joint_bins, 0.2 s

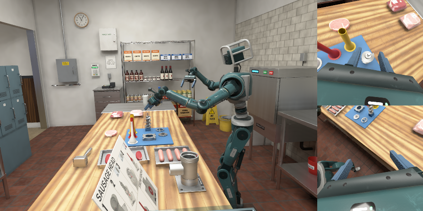R joints 67 42 -38 103 98 -86 159, 479 -117 307, 17 69 -70, 97 -23 0, 110. L joints 54 48 -24 70 -117 69 -14, 659 429 200, 70 -18 -69, -25 -97 0, 50. Torso joints 473. Base. Camera -16 1925 567, 36 -91 -21, -93 -36 -3

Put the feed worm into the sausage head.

128 128 128 128 128 128 128 255 125 124 126 123 127 121 125 66 128 128 128 128
